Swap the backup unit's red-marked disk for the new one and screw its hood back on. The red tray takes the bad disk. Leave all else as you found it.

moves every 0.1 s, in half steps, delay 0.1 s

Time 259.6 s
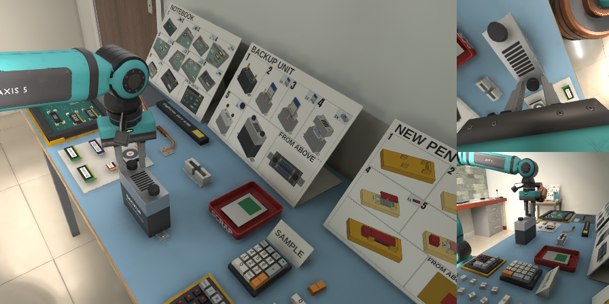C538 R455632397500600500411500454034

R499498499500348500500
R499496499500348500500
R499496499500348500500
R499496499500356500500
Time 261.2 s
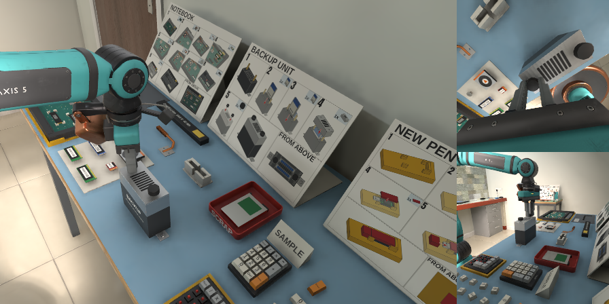C538 R455632397500600500514500401023

R499498499500650500500
R499498499500652500500
R499498499500652500500
R499498499499652501500
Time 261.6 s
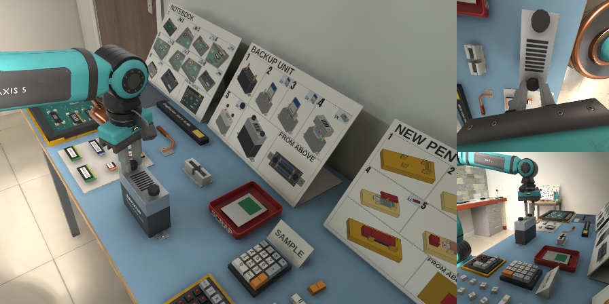C538 R455632397500600500429500429023

R499498499499652501500
R499498499499652501500
R499498499500652500500
R499498499500652500500
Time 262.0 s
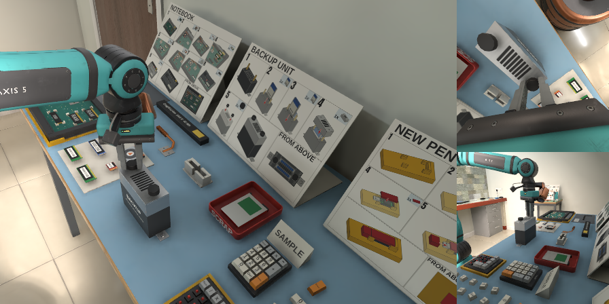C538 R455632397500600500400500495023

R499498499500652500500
R499498499500652500500
R499498499500652500500
R499498499500652500500
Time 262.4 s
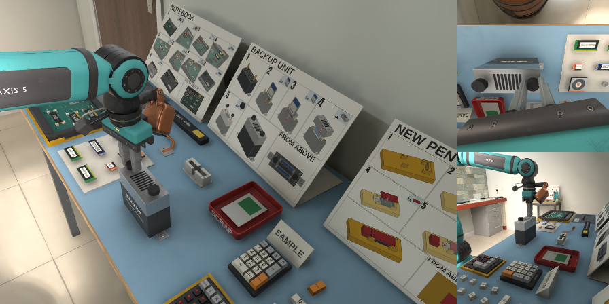C538 R455632397500600500429500571023

R499498499500652500500
R499498499500652500500
R499498499500652500500
R499498499500652500500
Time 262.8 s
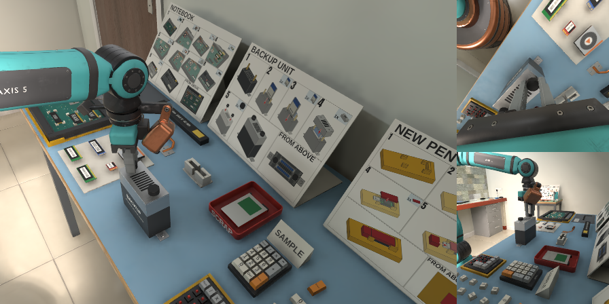C538 R455632397500600500505500600023

R499498499500654500500
R499498499500654500500
R499498499500654500500
R499498499500654500500
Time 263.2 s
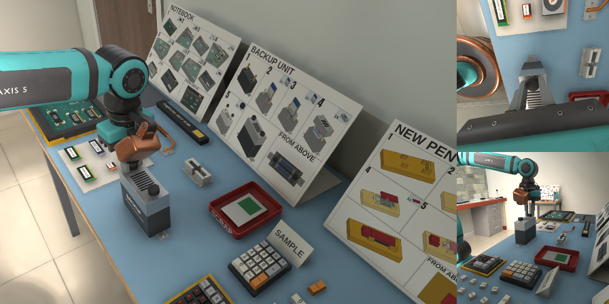C538 R455632397500600500583500555024

R499498499500654500500
R499498499500648500500
R499498499500608500500
R499498499500564500500
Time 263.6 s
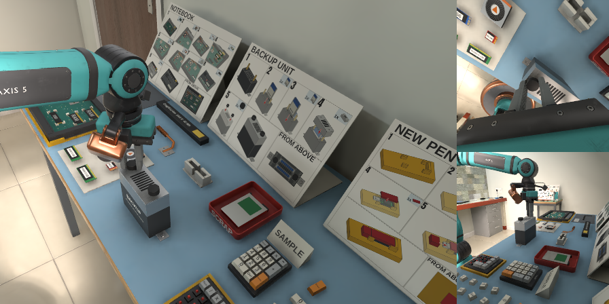C538 R455632397500600500599500487024

hold
hold
hold
hold
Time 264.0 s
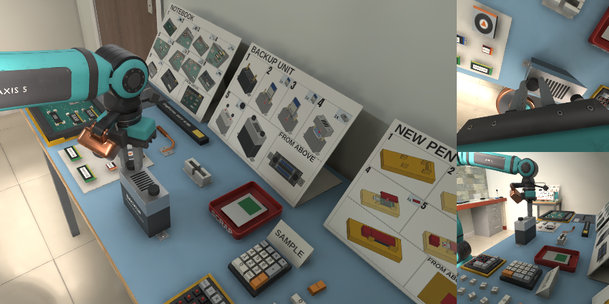C538 R455632398500600500595500470023

R499498499500502500513
hold
hold
hold
hold
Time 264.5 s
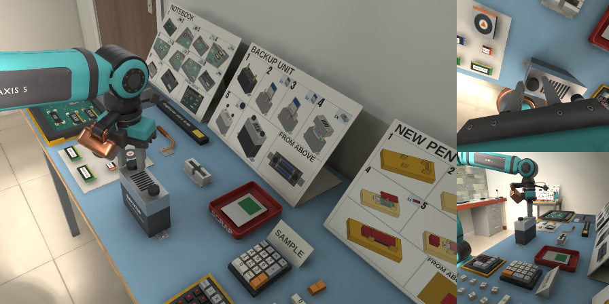C538 R455632397500600500595500469036

hold
R499492499500474500500
R499486499500444500500
R499478499500406500500
R499474499500382500503
R500472497500366500500
